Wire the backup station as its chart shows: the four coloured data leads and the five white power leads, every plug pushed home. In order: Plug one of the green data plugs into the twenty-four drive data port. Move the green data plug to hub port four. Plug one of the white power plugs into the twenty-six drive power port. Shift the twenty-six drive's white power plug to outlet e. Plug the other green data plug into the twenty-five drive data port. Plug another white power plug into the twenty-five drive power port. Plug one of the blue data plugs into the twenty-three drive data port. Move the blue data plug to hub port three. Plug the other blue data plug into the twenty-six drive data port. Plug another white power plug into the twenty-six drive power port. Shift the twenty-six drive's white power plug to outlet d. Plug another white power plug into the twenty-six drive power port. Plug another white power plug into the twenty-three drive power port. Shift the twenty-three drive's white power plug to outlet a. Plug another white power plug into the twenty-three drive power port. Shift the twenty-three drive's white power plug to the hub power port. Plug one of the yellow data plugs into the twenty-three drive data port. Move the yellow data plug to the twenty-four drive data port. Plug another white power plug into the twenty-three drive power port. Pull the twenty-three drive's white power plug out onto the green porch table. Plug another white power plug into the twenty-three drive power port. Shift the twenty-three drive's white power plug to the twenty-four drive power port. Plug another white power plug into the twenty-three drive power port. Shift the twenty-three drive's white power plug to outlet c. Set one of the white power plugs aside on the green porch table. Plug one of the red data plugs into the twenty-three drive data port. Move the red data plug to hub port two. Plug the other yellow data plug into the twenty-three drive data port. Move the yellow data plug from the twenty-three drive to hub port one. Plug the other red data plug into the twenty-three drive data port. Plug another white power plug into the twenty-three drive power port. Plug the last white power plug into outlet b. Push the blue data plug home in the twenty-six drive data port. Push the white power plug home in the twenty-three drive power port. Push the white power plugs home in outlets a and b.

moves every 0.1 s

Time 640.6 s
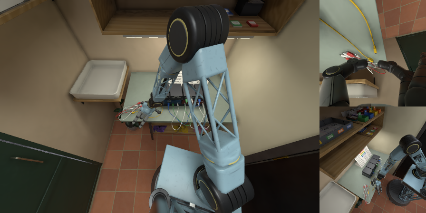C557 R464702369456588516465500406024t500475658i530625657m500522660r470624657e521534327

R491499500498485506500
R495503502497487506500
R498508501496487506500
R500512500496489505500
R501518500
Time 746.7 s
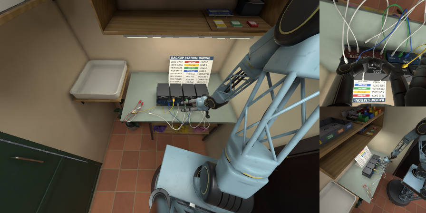C557 R573685376492589546401498488000t500489673i530627655m500505674r470626655e572516308

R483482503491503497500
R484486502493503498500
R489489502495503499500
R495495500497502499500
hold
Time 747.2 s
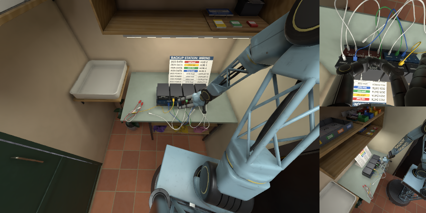C557 R567680377497593538400500492000t500489673i530627655m500505674r470626655e569512301

hold
hold
hold
Rt500520489m500470480
Rt500517491m500474485
Rt500493505i500499501m500499502r500500501
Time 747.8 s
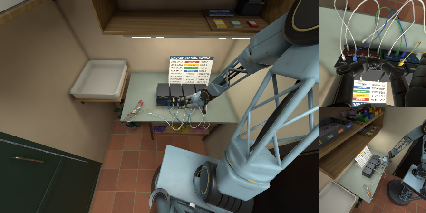C557 R567680377497593537400500492000t500489674i530627655m500506674r470626655e570512301

Rt500456512m500546512r500499501
Rt500432507i500498502m500580506r500498502
Rt500433501m500579500
Rt500450492i500499501
Rt500471491m500520493
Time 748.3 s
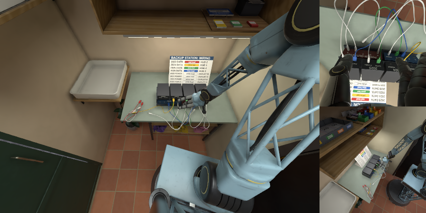C557 R567680377497593537400500492140t500422682i530625657m500585681r470625657e570512301

Rt500484494
Rt500491496
Rt500493495m500502498
Rt500505502m500483506
Rt500520507m500481506
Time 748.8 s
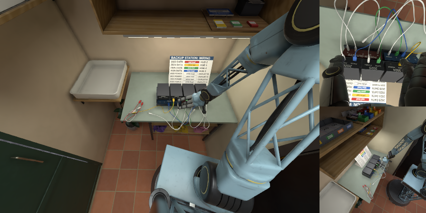C557 R567680377497593537400500492152t500406675i530625657m500589679r470624657e570512301

Rt500526509m500480506
Rm500480504
Rt500515504m500480503
Rt500511501m500480502
Rt500509501m500484501
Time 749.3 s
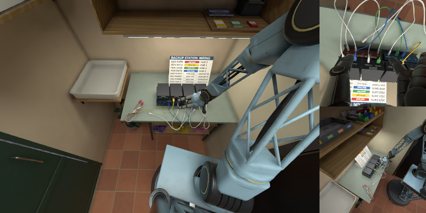C557 R567680377497593537400500492101t500433684i530625657m500557686r470624657e570512301

Rt500508500m500488500
Rt500509500m500491499
Rt500511499m500493498
Rt500512499m500494499
Rt500508498m500500499
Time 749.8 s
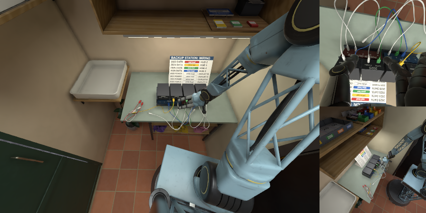C557 R567680377497593537400500492072t500446684i530625657m500542685r470624657e570512301

R495499500t500484492m500535493
R488499500t500484492m500532493
R485500499500499499500t500489494m500522494
R487500499500497497500t500501497m500502497
R491500499501495495500t500508499m500493499
